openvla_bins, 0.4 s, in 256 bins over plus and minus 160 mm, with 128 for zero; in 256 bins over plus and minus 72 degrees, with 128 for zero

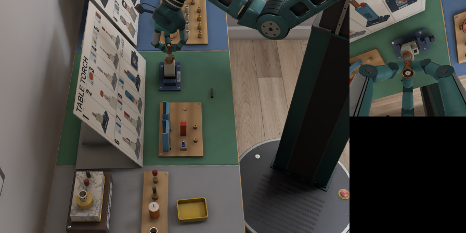R -18 -213 1480, -1 59 81, 77 -51 38, 14, tips 0 -15 151, 14 8 151, -13 7 152. Base. Camera 1209, -1 -60 -80

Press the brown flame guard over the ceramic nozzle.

128 125 124 128 128 128 21 127 127 128 128 129 128 128 126 126 128 128 128
